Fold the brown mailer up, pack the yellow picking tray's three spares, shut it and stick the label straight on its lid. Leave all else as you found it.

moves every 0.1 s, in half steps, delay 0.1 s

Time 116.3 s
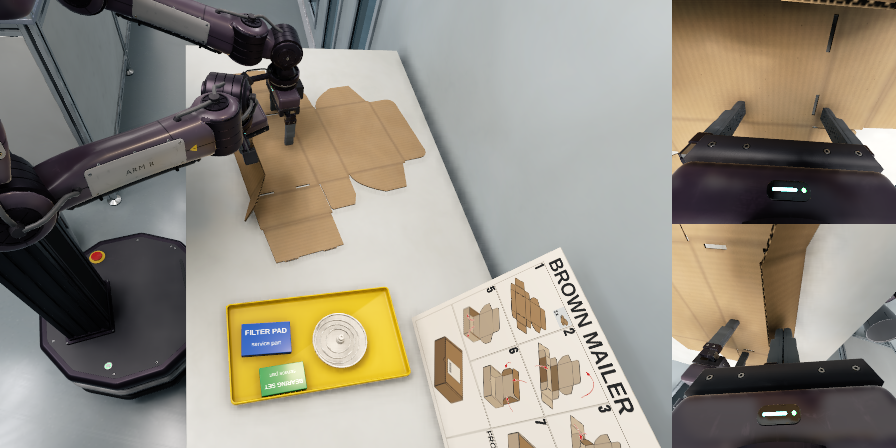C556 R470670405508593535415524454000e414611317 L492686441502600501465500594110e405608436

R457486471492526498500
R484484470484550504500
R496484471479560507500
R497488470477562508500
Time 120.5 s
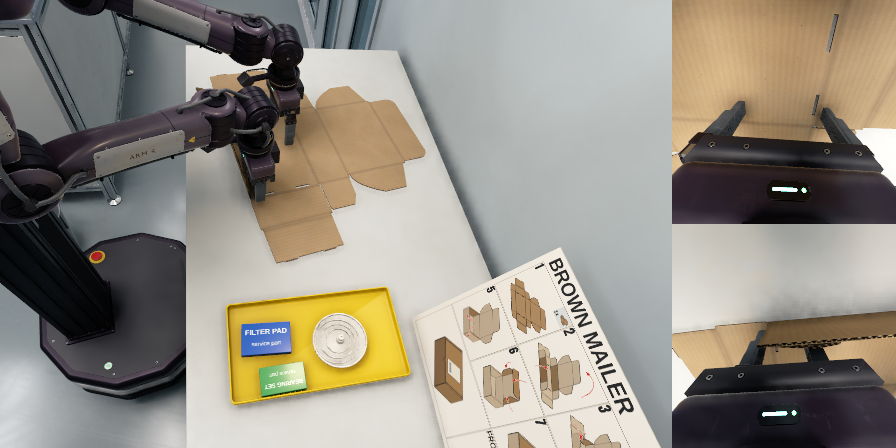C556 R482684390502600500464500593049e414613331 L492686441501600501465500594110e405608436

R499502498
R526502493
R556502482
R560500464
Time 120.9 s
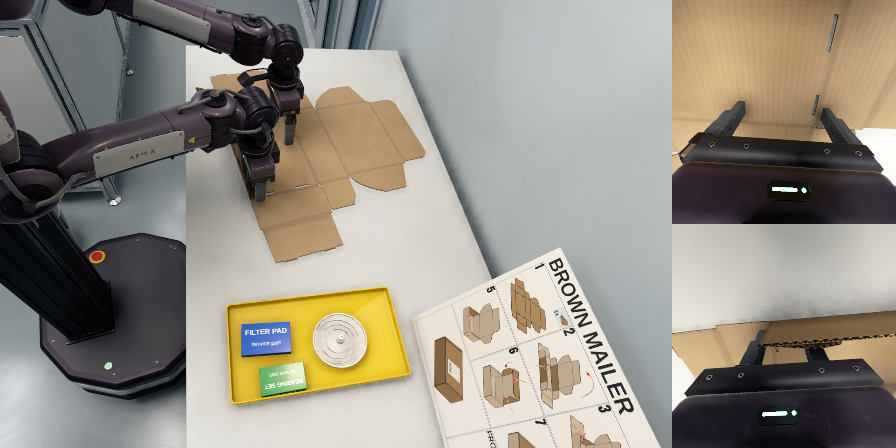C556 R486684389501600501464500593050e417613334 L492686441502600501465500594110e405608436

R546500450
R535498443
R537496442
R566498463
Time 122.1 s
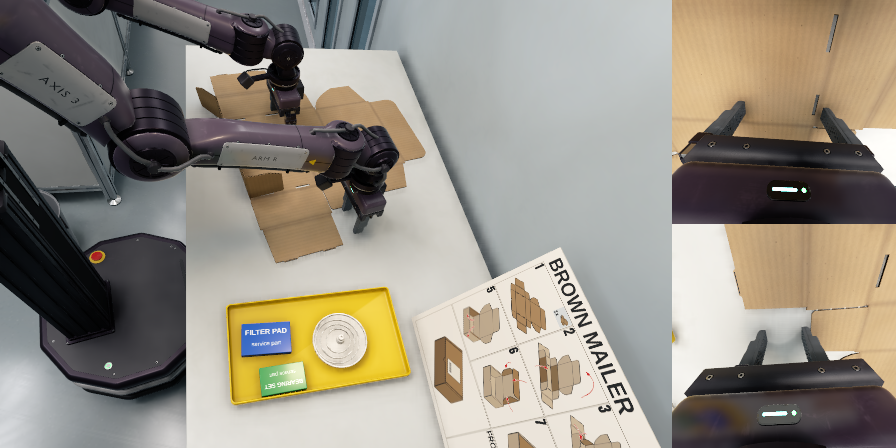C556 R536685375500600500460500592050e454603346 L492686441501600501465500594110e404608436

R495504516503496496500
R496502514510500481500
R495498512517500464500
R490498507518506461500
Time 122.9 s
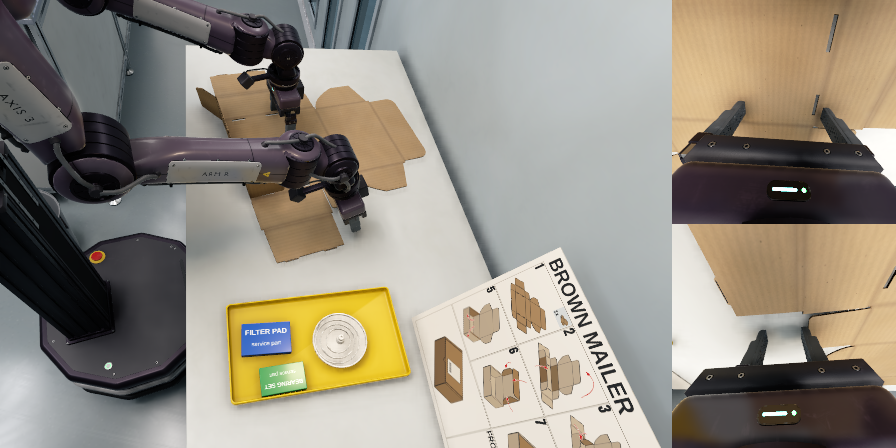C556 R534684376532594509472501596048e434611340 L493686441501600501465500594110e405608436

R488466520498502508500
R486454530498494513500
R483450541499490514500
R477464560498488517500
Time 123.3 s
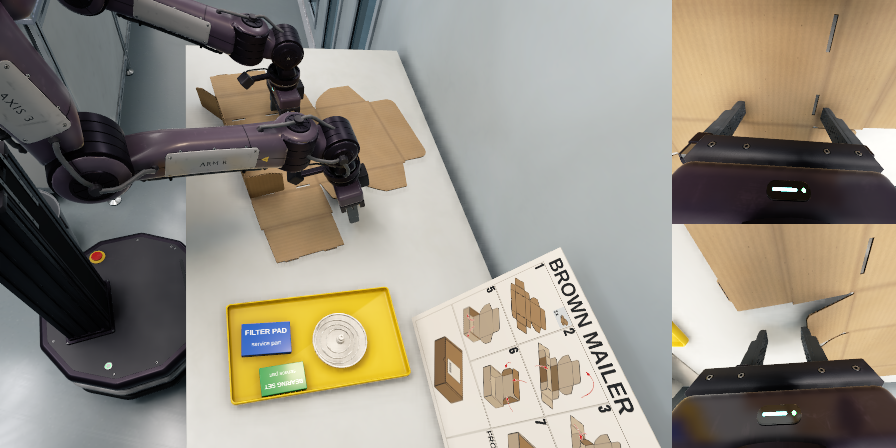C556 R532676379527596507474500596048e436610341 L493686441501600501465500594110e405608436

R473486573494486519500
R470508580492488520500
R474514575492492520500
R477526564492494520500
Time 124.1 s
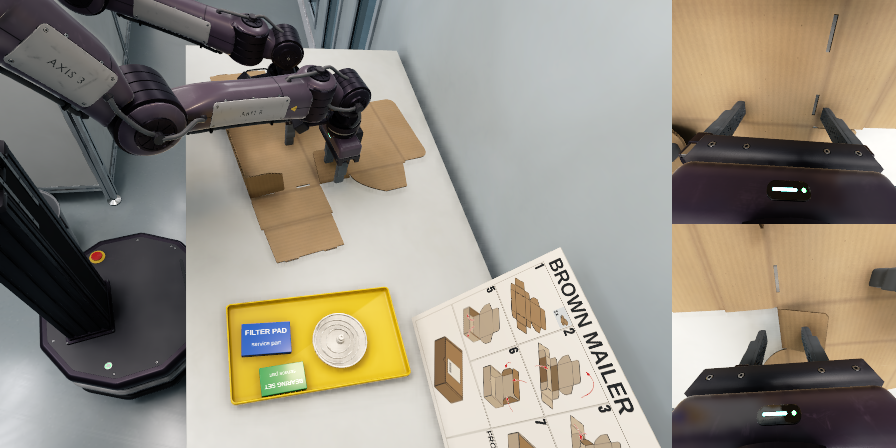C556 R523682405502600500463501593049e450601358 L493686441501600501465500594110e405608436

R500516504
hold
R501504497
R506472486
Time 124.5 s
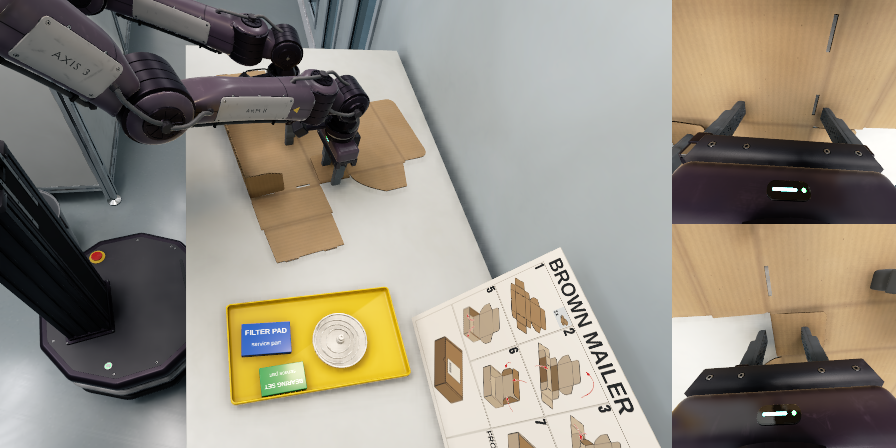C556 R523684405500600501463500593049e451601358 L493686441502600501465500594110e405608436

R512440471
R519440451
R521462441
R515482460
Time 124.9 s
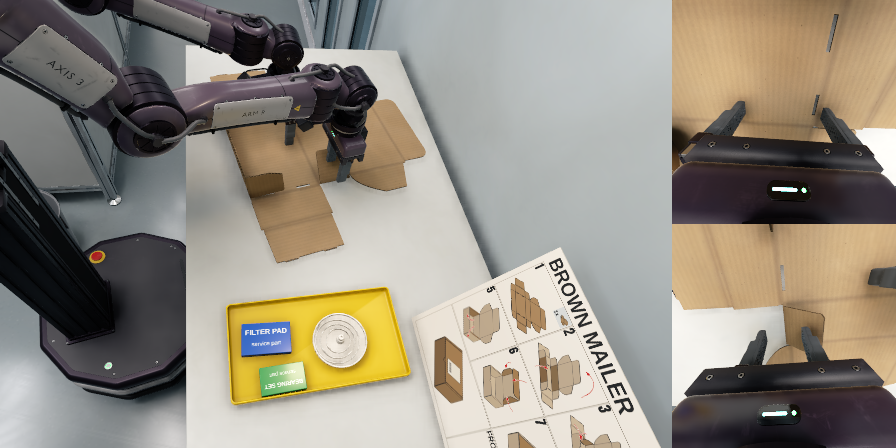C556 R526674398501600500463500593050e448604352 L493686441502600501465500594110e405608436

hold
hold
hold
hold
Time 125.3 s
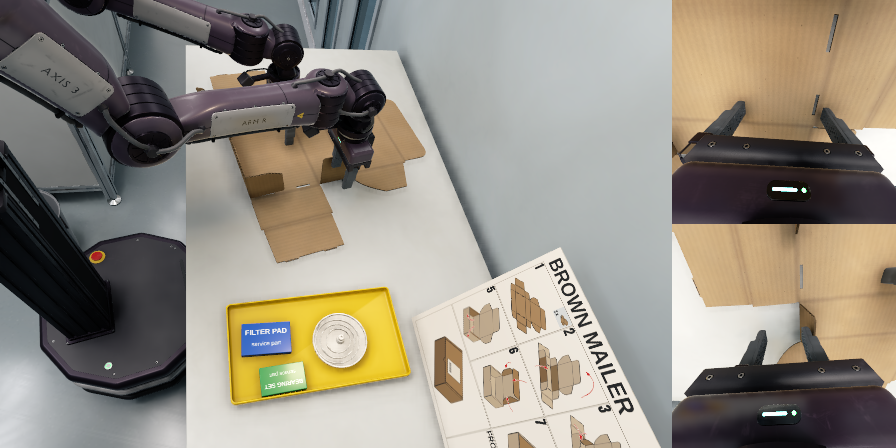C556 R527672395501600500463500593050e448604352 L493686441501600501465500594110e405608436

hold
R499500498
hold
hold
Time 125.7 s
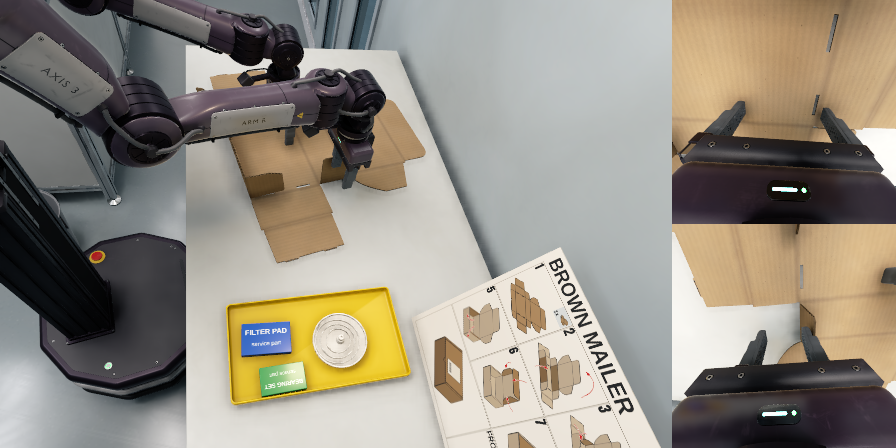C556 R527672394501600500463500593050e448604351 L493686441501600501465500594110e405608436

hold
R485462497503500489515 L494498506498498501460
R461430498508500480500 L493478517499496503460
R421444517508498485500 L484468542500496500460
R392472535502498492500 L469468566499498498460
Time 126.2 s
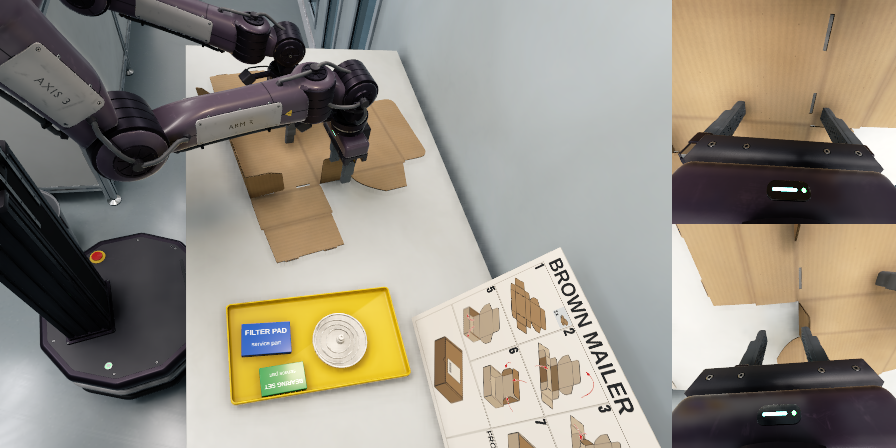C556 R522663395510599504463500593058e436610344 L493683444500600500463500593100e402609438

R380488548500500496500 L463480583500500500460
R384500550 L467488588500500500460
R401528544499500503500 L475494588500500500469
R420558533498500510500 L484498585
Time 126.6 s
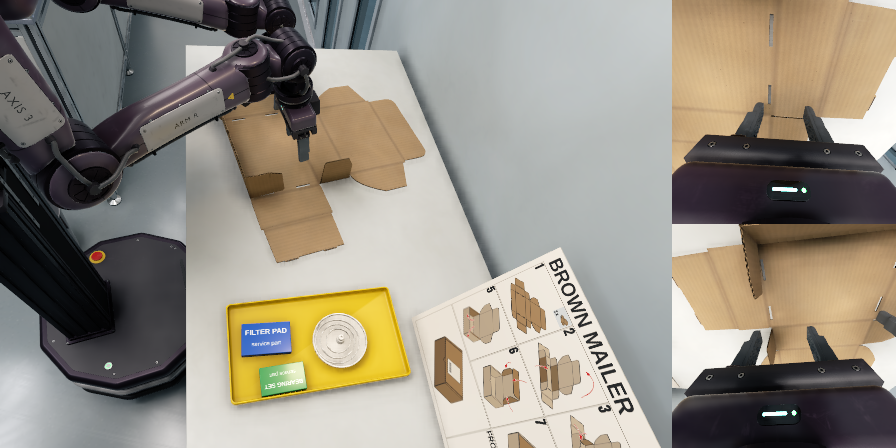C556 R497662405513599504463501593065e428612336 L485679462500600500463500593043e397611442

R453582518495500516500 L504508575500500500500
R483594507493500517500 L521518566
R496578502497500511500 L535526556
R497554499500500504500 L540528545
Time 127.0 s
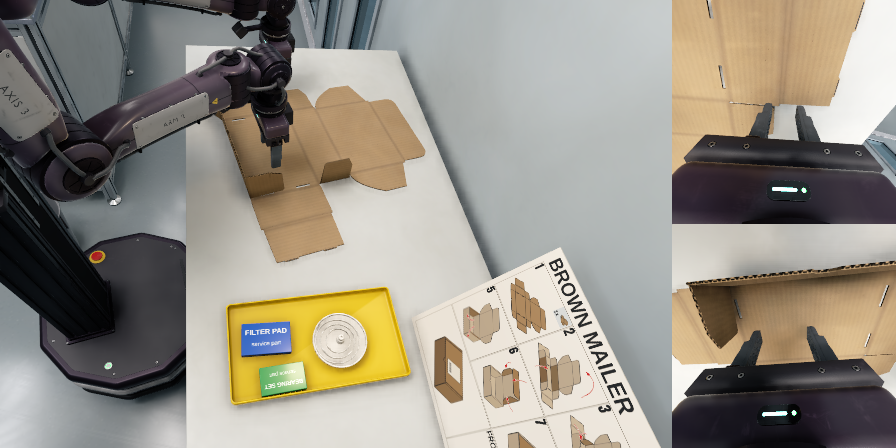C556 R488680408502600500463501593065e426612344 L487682479500600499463501593033e406608447

R498538496 L526522520502508499500
R497530495500500500500 L511516499502514499500
R496524493 L504510486500510500500
L508506482501504497500
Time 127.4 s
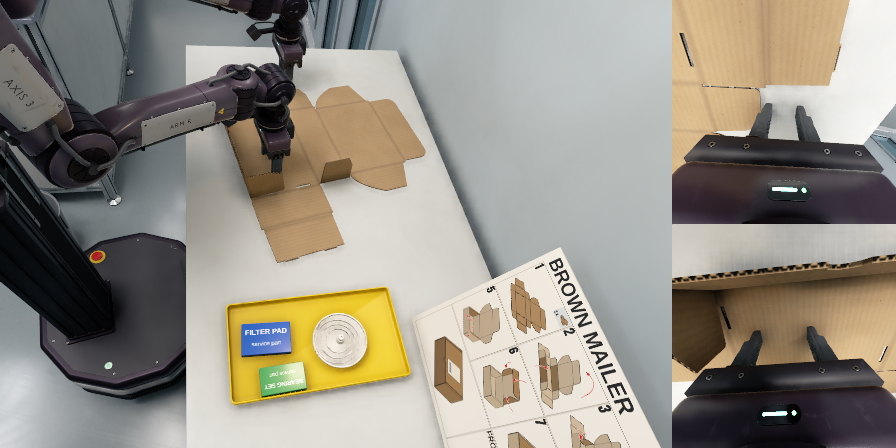C556 R489686409501600501463500593065e426611346 L492686483500600500469500595034e412604451

L508506482505500479500
L503504489512498462500
R494524494 L502502490514492458500
L499500489511484465500
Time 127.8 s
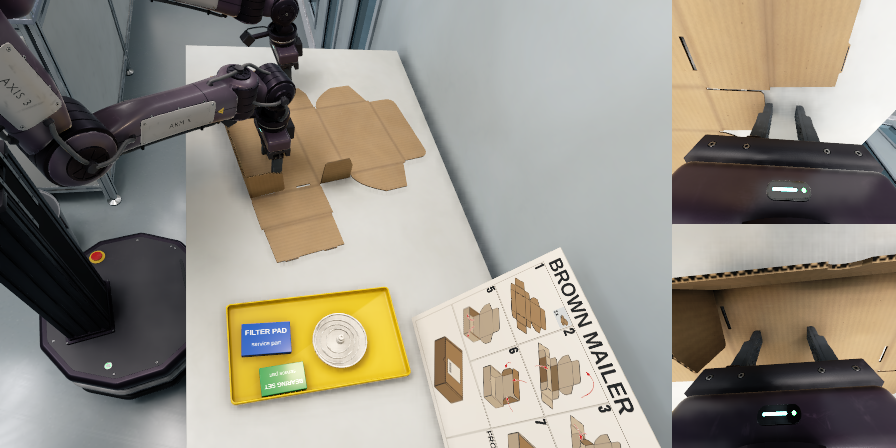C556 R489686409501600501463500593065e427611346 L493686481519598507468499595032e399610445

L496498488506476481500
L495494487502472495500
L499478485497482504500
L505462479495498507500
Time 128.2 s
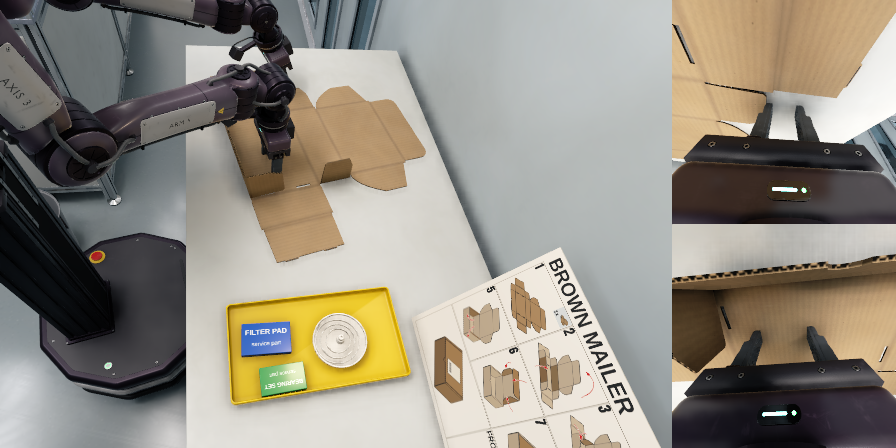C556 R489686409501600500463500593065e427611346 L492685481528595516451499587031e394611441

L511450469493506508500
L516448458492510511500
L525462441490512515500
L529484428489514517500
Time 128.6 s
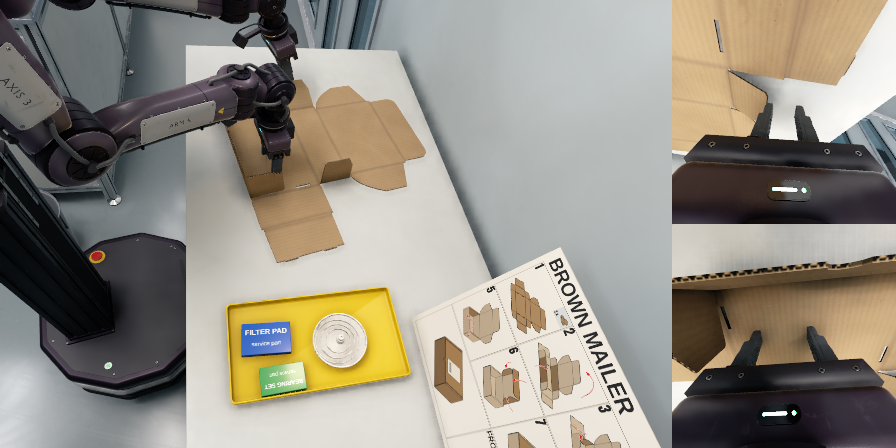C556 R489686409501600500463500593065e427611346 L494674476522597511455500589030e398610443

L533506417490514519500
L535514425492508520500
L527524436492504518500
L520536448492502515500
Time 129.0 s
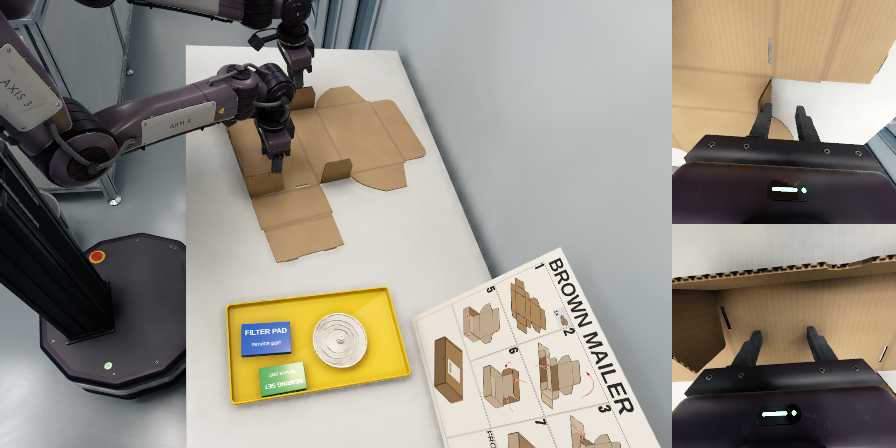C556 R489686409501600500463500593064e427611346 L501675460508600503462500593033e411606441

L514544463495500512500
L509546475497500506500
L504532486
L500516496
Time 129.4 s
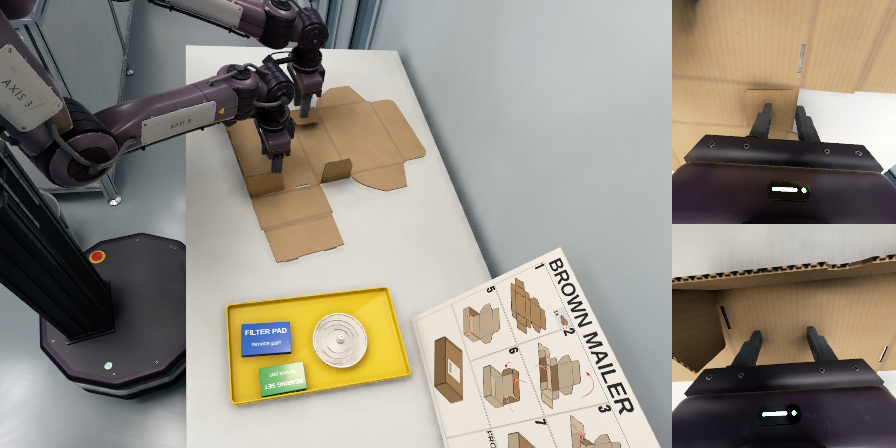C556 R489686409501600500463500593064e427611346 L504684453500600500463500593032e419601440

hold
L498506501
L493476513
L486442530
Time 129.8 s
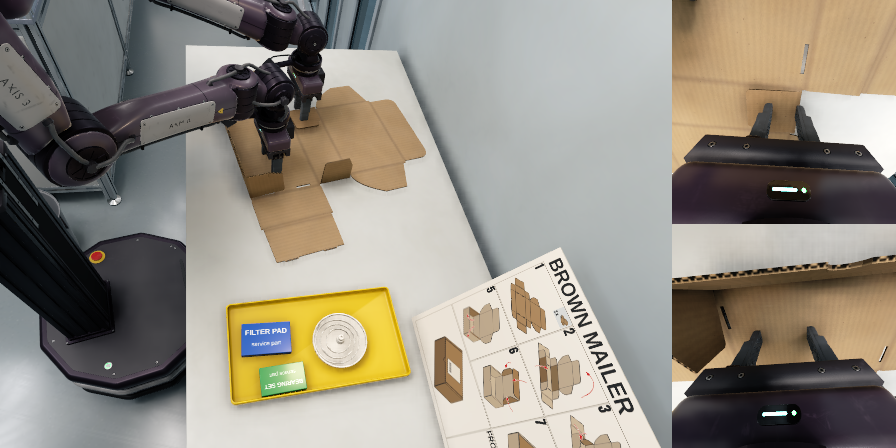C556 R489686409501600500463500593064e427611346 L504684453500600499463501593033e418602440

L481440549
L476456558
L484454547
L495444525
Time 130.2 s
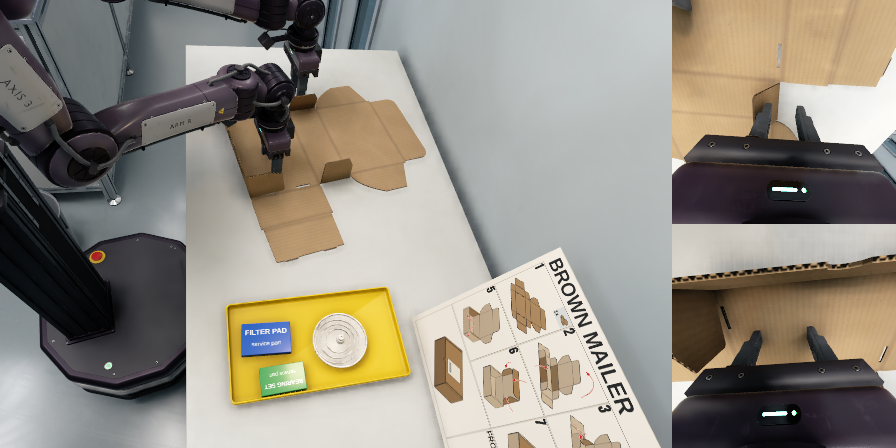C556 R489686409501600500463500593064e427611346 L499672463500600499463501593033e412605444

L521460498
L542488477
L539514475
L523534483
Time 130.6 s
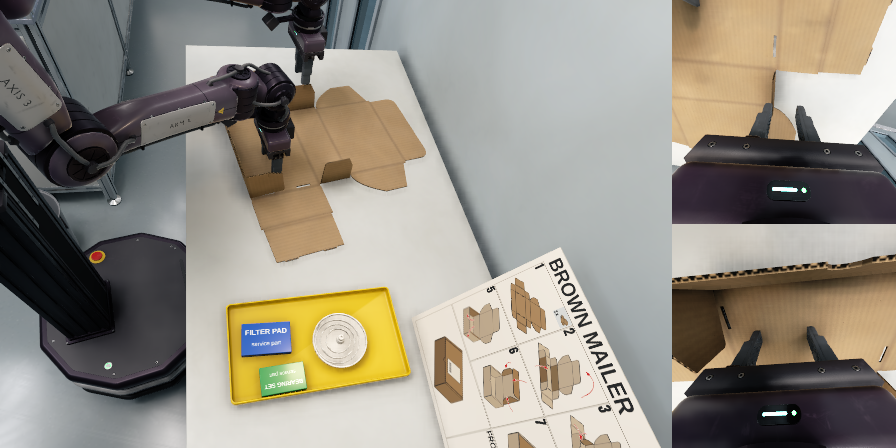C556 R489686409501600500463500593064e427611346 L505666462500600499463501593033e418602444

L508546494
L503546496
L501528497
hold
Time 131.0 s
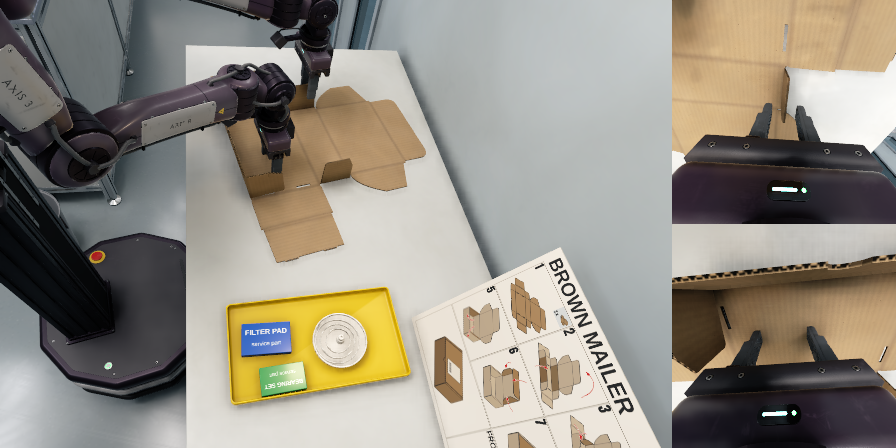C556 R489686409501600500463500593064e426611346 L507675460500600499463500593033e421600443

hold
hold
L500500500500500500466
hold
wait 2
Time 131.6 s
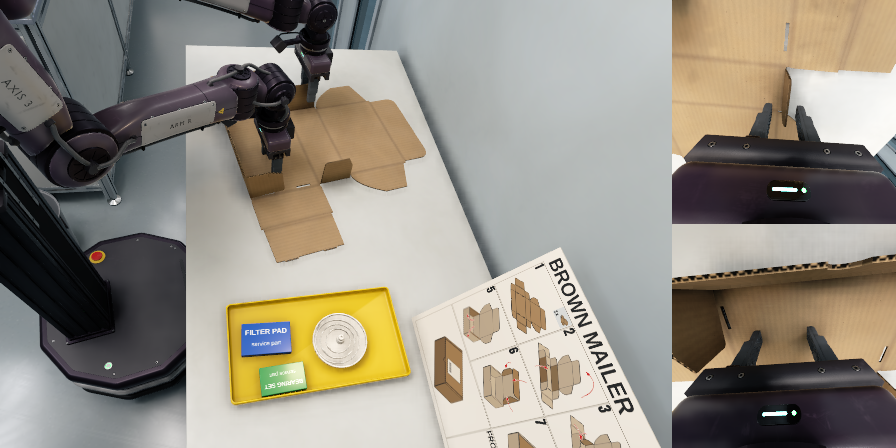C556 R489686409501600500463500593064e427611346 L507675460500600500463501593033e421600443

hold
hold
hold
L495494498503500496500
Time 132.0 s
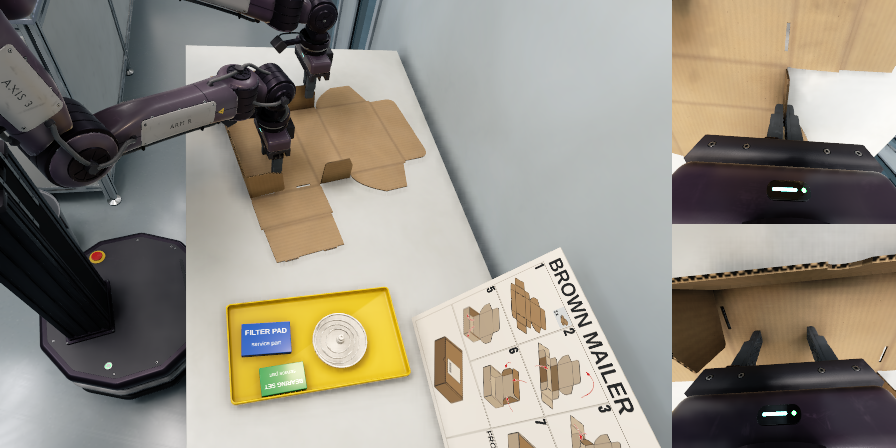C556 R489686409501600500463500593064e427611346 L507675460500600499463501593002e421600443

L488486495505500493500
L476480490506500490500
L467476486505500488500
L458478481504500486500
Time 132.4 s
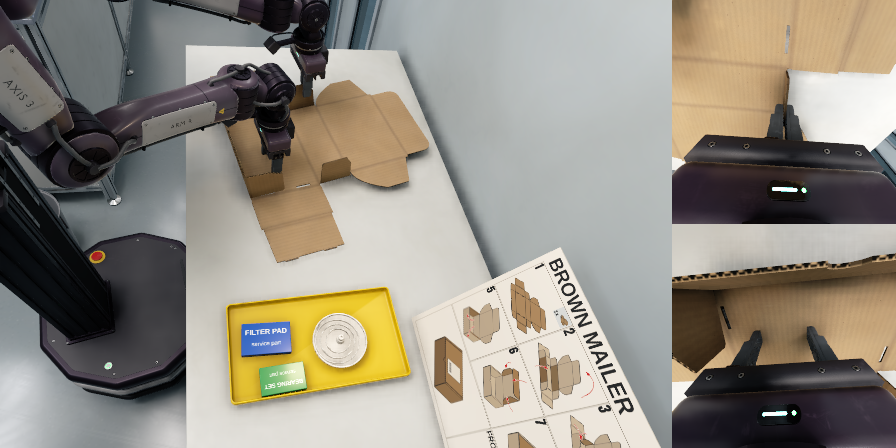C556 R489686409501600500463500593064e426611346 L504673459508600504463500593002e409607441

L452482478505500484500
L445490473507502483500
L441498470507502483500
L441510470506504486500
